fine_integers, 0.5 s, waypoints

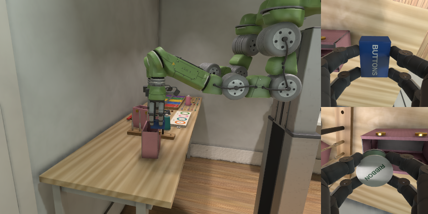R 553 1 208, 2 -26 -97, -5 97 -26, 29, tips 19 -22 146, 18 23 146, -18 24 146, -18 -24 146. L 509 200 218, 0 0 -100, -6 100 0, 36, tips 18 26 146, 18 -26 146, -18 -26 146, -18 26 146. Base. Camera 396 1008 487, 12 -96 -25, -99 -13 2
55265,93,20774,-780,31036,-4053,2928,1856,-2239,14601,1842,2289,14572,-1842,2374,14557,-1842,-2367,14564,50933,19982,21846,-938,31394,14,3613,1799,2612,14584,1842,-2601,14568,-1842,-2567,14563,-1842,2649,14569,0,0,0

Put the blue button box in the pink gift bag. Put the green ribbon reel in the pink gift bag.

55924,76,8828,-786,31043,-4057,1507,1801,-1120,14263,1942,689,14069,-1742,573,13886,-1742,-569,13964,50917,20029,21850,-938,31389,5,2128,1801,1425,14213,1842,-879,14005,-1842,-828,14004,-1842,979,14045,-4,2,3
